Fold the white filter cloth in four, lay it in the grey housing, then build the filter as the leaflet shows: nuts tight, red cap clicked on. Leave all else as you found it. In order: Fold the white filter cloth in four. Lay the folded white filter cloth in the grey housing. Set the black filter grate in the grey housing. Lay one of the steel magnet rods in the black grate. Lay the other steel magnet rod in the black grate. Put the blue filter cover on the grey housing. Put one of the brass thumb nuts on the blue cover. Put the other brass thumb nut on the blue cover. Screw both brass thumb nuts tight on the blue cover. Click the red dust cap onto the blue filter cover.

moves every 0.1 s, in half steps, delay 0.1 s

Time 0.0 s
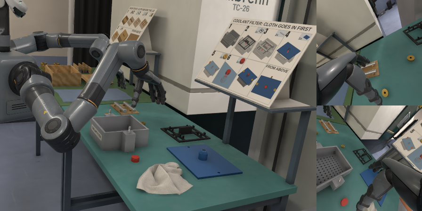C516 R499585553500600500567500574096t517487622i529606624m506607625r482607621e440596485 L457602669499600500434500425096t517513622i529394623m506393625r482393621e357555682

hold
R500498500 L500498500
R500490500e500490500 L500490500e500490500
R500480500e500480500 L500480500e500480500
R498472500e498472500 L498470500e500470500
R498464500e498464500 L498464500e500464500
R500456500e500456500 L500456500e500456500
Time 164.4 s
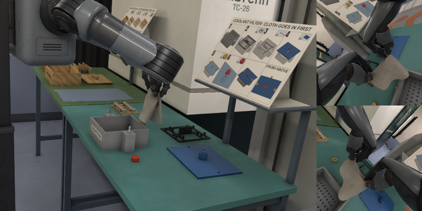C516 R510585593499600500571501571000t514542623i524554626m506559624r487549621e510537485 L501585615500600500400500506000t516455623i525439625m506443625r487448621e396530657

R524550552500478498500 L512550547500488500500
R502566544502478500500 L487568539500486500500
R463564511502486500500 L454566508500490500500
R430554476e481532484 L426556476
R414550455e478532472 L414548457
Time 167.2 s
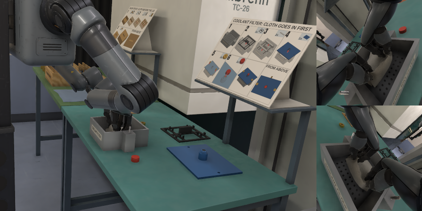C516 R472627582496600495560507580000t514542623i524554626m506559624r487550621e495559482 L462627602493600500400493498000t516455623i525440625m506443625r487448621e368550648

Rt503489500i501512500m500505500r499507499 Lt501515501i500497500m500494500r499489500
Rt503487501i501510500m500505501r499508500 Lt500516501i500496500m500493500
Rt501491501 Lt500511502i500496501m500496501r500497500
Rt500497501i500501500 Lt500503500i500499500m500499500
Ri500499500
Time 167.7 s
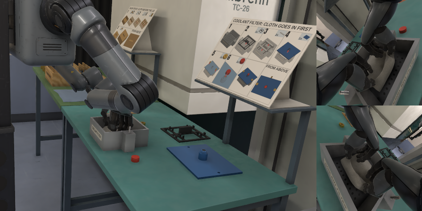C516 R472627582496600495560507580019t517529623i525565625m506564625r486563621e495559482 L462627602493600500400493498019t517471624i525436625m506436625r486436621e368550648

R504486502t500501500 L504486502
R513460507 L513460507
R527438514 L527438514
R542428523 L542428523e532462527
R557428515500502498500 L543428539500498500500
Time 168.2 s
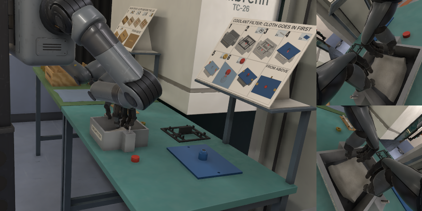C516 R478616584496600495560507580017t517530624i525564625m506564625r486563621e499554483 L467616605493600500400493498017t517470623i525437624m506436624r486436621e372544652

R568434496502506498500e531452481 L537434557500494498500
R572442476504510496500 L522442572502490494500
R571446462506510496500 L510446579501488492500
R563456461506510496500 L506454574501490492500
R552466468504508496500 L505464562502492494500
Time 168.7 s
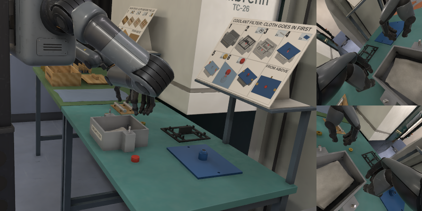C516 R497600578499600499566501575017t517530624i525564625m506564625r486563621e504542472 L473600624498600500401499489017t517470623i525437624m506436624r486436621e369532657

R534478479502506498500 L503478542500494498500
hold
hold
R500500500
hold
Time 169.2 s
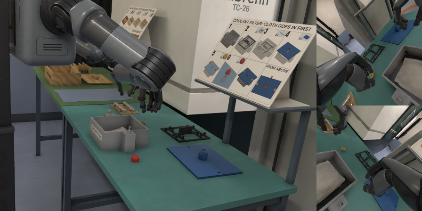C516 R501597576500600500568500574017t517530624i525564625m506564625r486563621e504538469 L474598629499600500401499487017t517470623i525437624m506436624r486436621e367528658

L500500500 B501500496
B505500485
B511500468
R504502500 B516499451
R506504498 L508502499500500500500 B520499439
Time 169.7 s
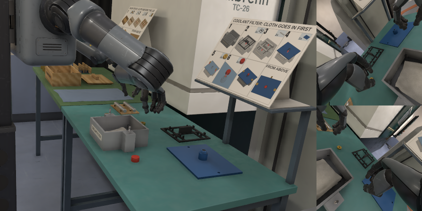C516 R507597569500600500573500568017t517530624i525564625m506564625r486563621e502538462 L484597625500600500400500495017t517470623i525437624m506436624r486436621e381528662

B523499433
L502500496 B524498431
B523498432
B520499440
B517499452
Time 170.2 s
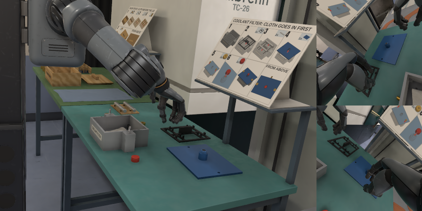C516 R523598548500600500587500549017t517530624i525564625m506564625r486563621e494538447 L514598607500600500402500518017t517470623i525437624m506436624r486436621e417529667

B512499465
L496498502 B507500480
R496498502
R496498504 L494498504
hold
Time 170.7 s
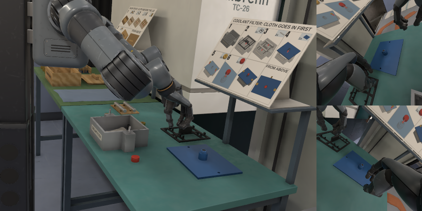C516 R528598539500600500591500541017t517530624i525564625m506564625r486563621e489539439 L523598599500600500404500527017t517470623i525437624m506436624r486436621e437529666

hold
hold
hold
hold
R498498500
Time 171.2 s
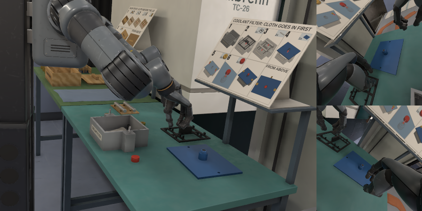C516 R528598539500600500591500542017t517530624i525564625m506564625r486563621e489539440 L523598599500600500404500526017t517470623i525437624m506436624r486436621e436528667

hold
hold
R511504507500494500500t500494500i501506500m500505500r499506500 L511506513502510498500t500506500i501493500m500494500r499493500
R523510514500486500500t500489500i501511500m500511500r499511500 L520512526504520498500t500512500i501488500m500488500r499490500
R534512523500478500500t500484500i501516500m500515500r499511500 L527516538506526496500t500516500i502484500m500485500r499486500
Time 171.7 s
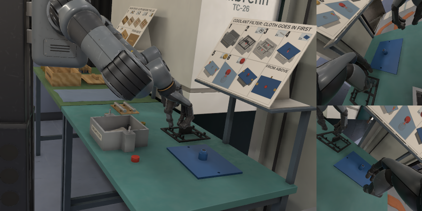C516 R530599541500600500589500546028t517525624i526569625m506569625r485569621e490538441 L525599602501600501406500533029t517476623i526431624m506431624r485430621e437527667

R540514527500474500500t500482500i502517500m500516500r499513501 L532520544506530496500t500513500i501487500m500487500r499488500
R540516529500474500500t500482500i502517500m500517500r499515501 L534522547508532495500r499491500
R540516529500474500500t500482500i502517500m500518500r498517501 L534522545507532493500
R542516527502472500500t500487500i501512500m500513500r498516499 L534520545505532494500
R542516527502472500500 L534520545506532496500
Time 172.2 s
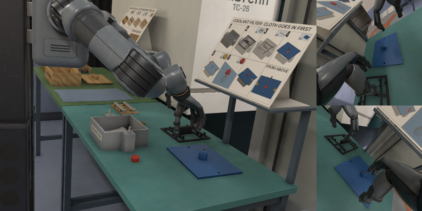C516 R541603548500600499574501567081t517498624i528596625m506595625r483593622e496537447 L534605614507600506420502559054t517488623i527418624m506418624r484418621e442521667

R540516529500474500500 L534520547508532495500
R542516529500474500500m500501500r500502500e533484533 L534520547507534493500
R542516527502472500500e533480533 L534520547507534493500
R542514527502472498500e531482538 L534520545508532495500
R542514527500474498500 L529526542508530495500
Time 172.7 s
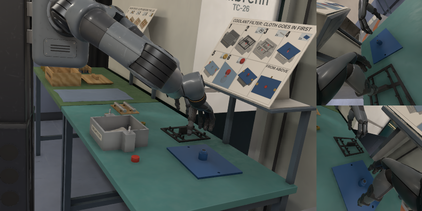C516 R552608556500600500555500584086t517496624i528597625m506598625r483598621e505533456 L544610627515598510441501581054t517489623i527418624m506418624r484417621e452516664

R540516527500474500500 L527532536506528496500
R534526523500478500500 L514544523502518498500
R528534520500484500500 L505546508
R515538511500490500500 L500530500
R504534502
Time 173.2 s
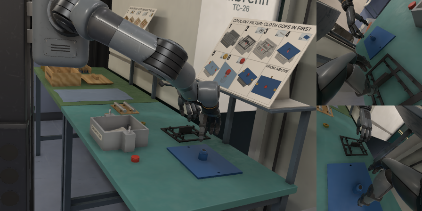C516 R561615562500600500539501592086t517496624i528597625m506598625r483598621e511532468 L548620632518598509452500588054t517489623i527418624m506418624r484417621e456526660

R500520496
R498506498
hold
hold
hold
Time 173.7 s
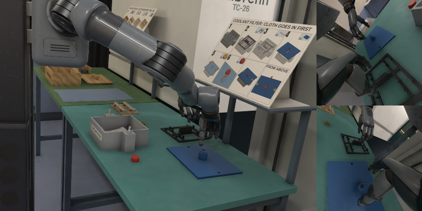C516 R560618562500600500539500592086t517496624i528597625m506598625r483598621e511533468 L548620632518598510452500588054t517489623i527418624m506418624r484417621e456526660

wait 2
R500502500t500505500i500495500m500495500r500495500 L500502500t500493500i499506500m500505500r501506500
R500508500t500510500i499490500m500489500r501489500 L500506500t500488500i499511500m500511500r501511500
R500512500t500511500i499489500m500488500r501489500 L500510500t500487500i499512500m500512500r501512500
R502512500t500510500i499490500m500488500r501489500 L500512500t500489500i499511500m500512500r501512500
R500510500t500510500i499489500m500489500r501489500 L498510498t500499500i500501500m500501500r500505500
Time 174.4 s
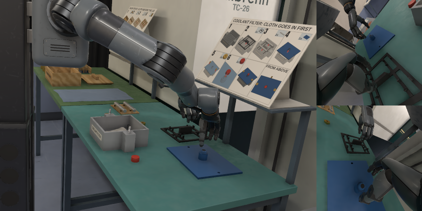C516 R561620562500600500539500592065t517506624i527587625m506587625r484587621e511534469 L548622632518598510452500588031t517477623i526429624m506429624r485429621e456527659

R500510498t500509500i500496500m500495500r500495500 L498510500t501488497i499507499m500503499r500504500
R500512498t500502500i500496500m500496500r500496500 L500510500502500498500t500498500i500503500m500503500
R500512500502500498500t500502500i500498500r500498500 L500510500t500495499i500504500m500503500
R500510502 L500510498500500500500t501485495i499509497m500506498
R502510500t501513498i499492499m500496499 L500510500t500501500i500501500m500501500
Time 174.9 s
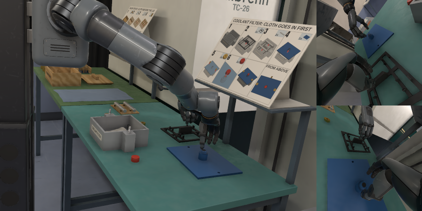C516 R561623561500600500539500592048t517514624i526578625m506578625r485578621e510536470 L548625632519598510452500588018t517469622i525436624m506434624r486434621e457529659

R502512498t500501500i500498500m500499500 L500510500t501493498i500504499m500503499
R500512498t500499500i500501500m500501500 L500510500t499510503i500495502m500498501
R500510500 L500510500m500499501
R500510500 L498510500
R500512500 L498512500
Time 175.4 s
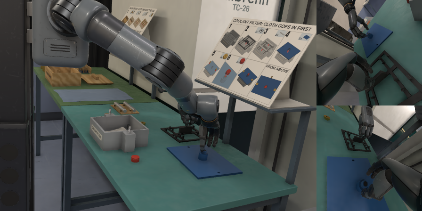C516 R561626561501600500539499592044t517517624i526577625m506577625r485578621e510538471 L548627632518598510452500588018t517470623i525436625m506435624r486434621e457531658

R500512500 L500510498
R500510500 L500510498
R502510500 L500510500
R502512500 L500510500e506500496
R500512500 L500510500
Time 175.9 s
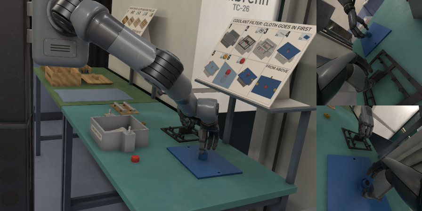C516 R561629561501600500539499592045t517516624i526577625m506578625r485578621e509539472 L548630632518598510452500588020t517472623i525435625m506435625r486434621e458532657

R500510500 L500510500
R500510500 L500510500
R500510500 L500510500
R500512500 L500510500
R500512500 L500510500
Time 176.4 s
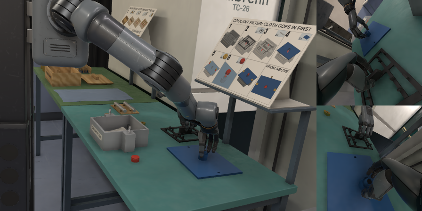C516 R561632561501600500539499592045t517516624i526577625m506578625r485578621e509541474 L548633632518598510452500588020t517472623i525435625m506435625r486434621e459534655

R500512500 L498510500
R500510500 L498510500
hold
hold
hold
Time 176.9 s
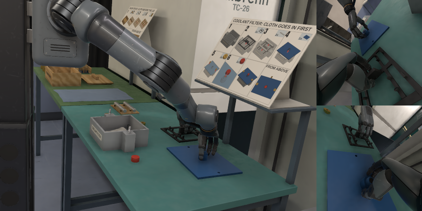C516 R561634562501600501539499592045t517516624i526577625m506578625r485578621e509542475 L548635632518598510452500588020t517472623i525435625m506435625r486434621e459536654

hold
Rt500502500i500498500m500498500r500498500 Lt500499500i500502500m500502500r500502500
Rt500505500i499494500m500495500r500495500 Lt500496500i500505500m500505500r500505500
Rm500495500r500495500 Lm500505500r500505500
Rt500505500i499494500m500495500r500495500 Lt500496500i500505500m500505500r500505500
Rt500499500i499494500m500495500r500494500 Lt500497500i500505500m500505500r500505500
Ri499494500m500495500r500494500 Lt500497500i499505500m500505500r500505500
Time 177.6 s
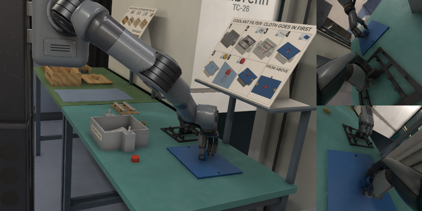C516 R561634561501600500539499592034t517520624i526570625m506572625r485572621e509542475 L548635632518598510452500588011t517468623i525441625m506441625r486440621e459535655

Ri500496500m500495500r501494500 Li500502499m500501499r501506500
Ri500499500m500495500r501494500 Lt502483494i499508496m500503497r500504499
Rm500495500r501494500 Lt504471487i499514493m500506496r500505498
Rm500495500r501494500 Lt505467484i499517492m500508496r500506497
Rt500512498i499492498m500497499 Lt504469485i498518492
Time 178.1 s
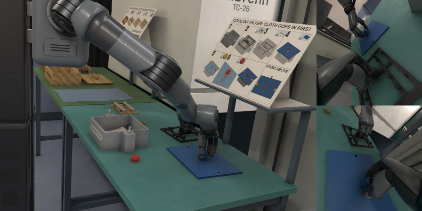C516 R561634562501600501539499592032t517518624i525568625m506565625r486563621e509542475 L548635632518598510452500588007t517466623i524442624m506443624r487444621e459535655

Rt501524495i499486496m500495497 Li498520492m500509497
Rt503533490i498481494m500492496 Lr500505498
Rt503526493i499484495m500493497 Li498520491m500509496
Rt503524494
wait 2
R500470500 L498468498
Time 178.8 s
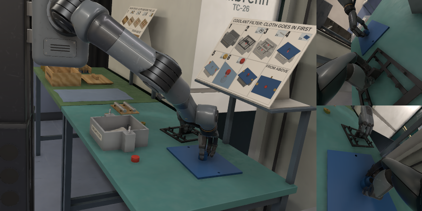C516 R561634561501600501539499592028t516521624i525566625m506565625r486559621e509542475 L548635632518598510452500588006t517465623i524443625m506444624r487445621e459536654

R500442500e510468475 L492438499502496500500
R500420502t504527492i499482494m500492497e514456471 L476434496502484500500
R496412500t504531490i498480493m500491496 L457446489502474500500
R496416498500502500500t505534488i498478492m500490495 L453456488500472500500
R496428494 L457464485498476500500
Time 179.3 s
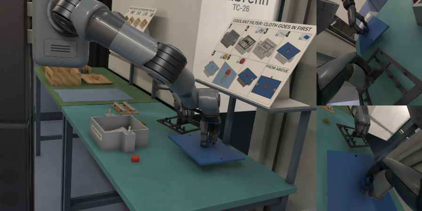C516 R561618561501600500539499592027t516522623i525566625m506565625r486559621e511534469 L542622631517598514441498581006t517465623i524443625m506444624r487445621e454522662

R493440491500504502500 L459472483496478500500
R490446481500508502500 L459470485498476500500
R476462450500518500500 L451462488500470498500
R464476423500526500500 L443454485500464498500
R456486409500530500500 L436452483500462498500
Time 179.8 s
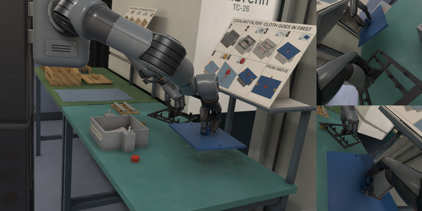C516 R557605551500600500551500586027t516522623i525567625m506565624r486559621e505528453 L528612627512598517421499561006t517465623i524443625m506444624r487445621e433521669

R456492409502532500500 L438456481500462498500
R456498409500532500500 L440470483500462500500
R459498411500532502500 L445482486500466500500
R459496413500532502500 L453490490500472500500
R459496413500532500500 L465494493500480500500
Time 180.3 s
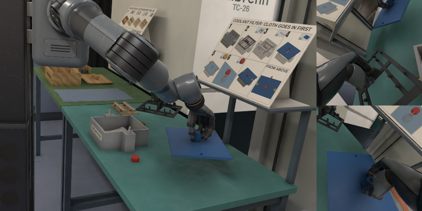C516 R547604528501600501572499569027t516522623i525567625m506565624r486559621e491527436 L514604623508598520407500535006t517465623i524443625m506444624r487445621e421521670

R459496411500532500500 L484496495500488500500
R461496415498530502500e442458459
R468498432498524502500e458458471 L500500500
R478498454500516500500e470468482
R488498477500508500500e485480491
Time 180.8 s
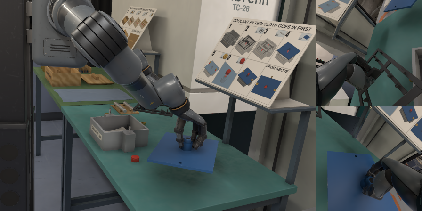C516 R537603507501600500588499548027t516522623i525567625m506565624r486559621e475518424 L510603622506598520404500528006t517465623i524443625m506444624r487445621e418521670

hold
Lt503469485m500507496
Rt506533489m500489496
hold
R498496500
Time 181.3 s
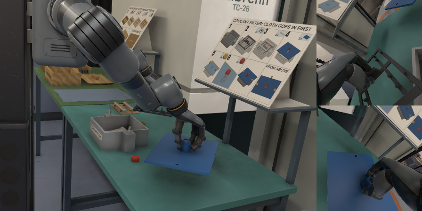C516 R536603505501600500589499546027t516522623i525567625m506565624r486559621e473516423 L510604622506598520404500528006t517465623i524442625m506443624r487445621e418521670

L496498500
hold
hold
hold
B495500507
B485500522
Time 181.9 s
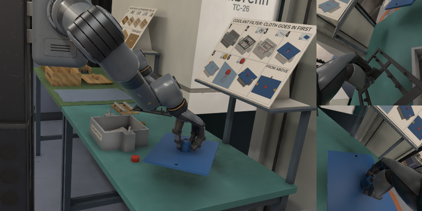C516 R536603505501600500589499546027t517522623i525567625m506565624r486559621e473516423 L510603622506598520404500528006t517465623i524442625m506443624r487445621e417521670

L494498500 B473499542
R490492503 L488496501 B463498558
B458497565
R492492503 B459497561
B466498551
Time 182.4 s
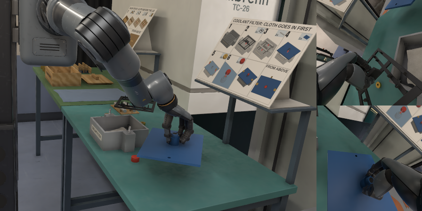C516 R523603523501600500579499561027t517522623i525567625m506565625r486559621e476516431 L477603633503598521401500511006t517465623i524442625m506443624r487445621e374521662

B476499534
R510502497 B489499515
R508502497 L510502499
hold
hold
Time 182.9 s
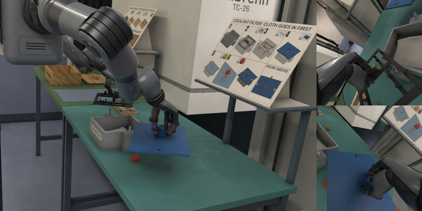C516 R517603530501600500574499567027t517522623i525567625m506565625r486559621e477516434 L461603636501598521400500503006t517465623i524442625m506443624r487445621e360521658

hold
Lt503470486m500507498
hold
hold
hold
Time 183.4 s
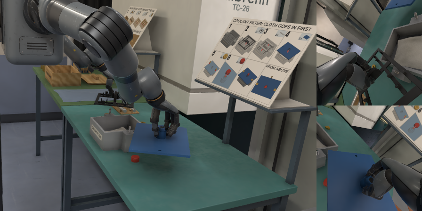C516 R516603529501600500574499567027t517522623i525567625m506565625r486559621e477516434 L462603635501598521400500503006t517465623i524442625m506443624r487445621e360521658

L511500489500492500500 B500500500
L522500476500482500500
L533500467500474500500
L541500463500470500500
L543502460500468500500
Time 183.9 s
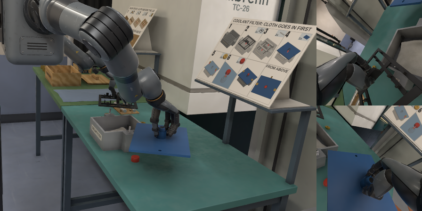C516 R516603529501600500574499567027t517522623i525567625m506565625r486559621e477516434 L467604630498598521401500488006t517465623i524443625m506443625r487445621e368534656

L543502460500468500500
L541500459500468500500
L539500461500470500500
L531498467500474500500
L524500476500482500500e545524480
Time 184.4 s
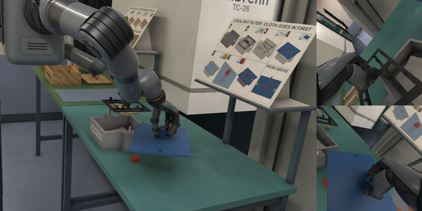C516 R517603529501600500574499567027t517522623i525567625m506565625r486559621e477516434 L478605620491598519408500460006t517465623i524442625m506443625r487445621e385551649

L513500489500490500500
hold
hold
hold
L498498498
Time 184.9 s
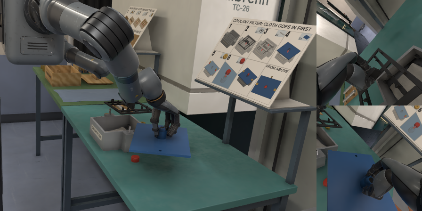C516 R517603529501600500574499567027t517522623i525567625m506565625r486559621e477516434 L481605618490598518411500454006t517465623i524442625m506443625r487445621e388552648

hold
hold
hold
Rt506533488m500490496 L488500471500504498500
L475502438502508498500
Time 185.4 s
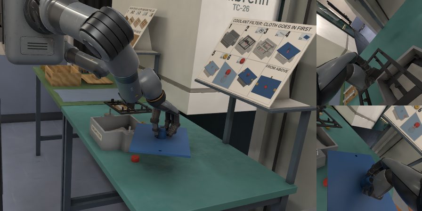C516 R517603529500600500574499567027t517522623i525567625m506565625r486559621e477516434 L481604618490598518411500454006t517465623i524442625m506443625r487445621e388552648

L465502415502510496500
L464502407502510494500
L467510420497510490500e494524480
L477518444495508484500e483514489
L488524473495504482500e475508494
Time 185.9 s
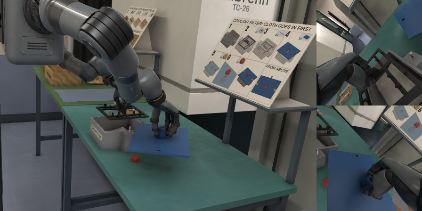C516 R517603529501600500574499567027t518522623i525567625m506565624r486559621e477516434 L473606597497598519408505462006t517465623i524442625m506443625r487445621e387559642

L493528493495500484500e474502498
L496530500495500490500
L498528500
L494518500
L490508503
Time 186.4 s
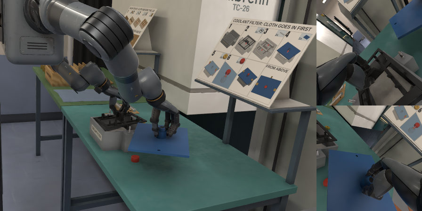C516 R517603529501600500574499567027t518522623i525567625m506565624r486559621e477516434 L472614593508598516408513463006t517465623i524443625m506443625r487445621e382560641

L490506503502500504500
L494506502503500508500
L500508500503500512500
L502510498505500514500
L502512498505500514500
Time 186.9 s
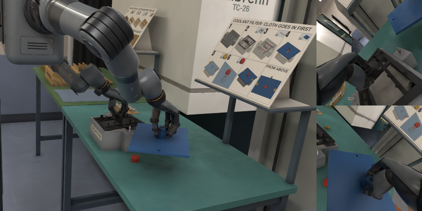C516 R517603529500600500574499567027t518522623i525567625m506565624r486559621e477516434 L471616594502598518407509463006t517465623i524442625m506443625r487445621e384561640

Rt504532489i498477491m500491497 L500512498503500512500
L502514498
L502518498
hold
L500502500
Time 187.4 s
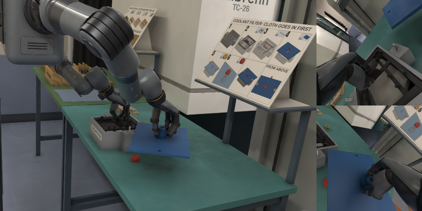C516 R517603529501600500574499567027t517523623i525567625m506565625r486559621e477516434 L472619594496598520407503463006t517465623i524442625m506443625r487445621e387563638

hold
L500500500
hold
L500504498500500502500
L498508500
L498510500
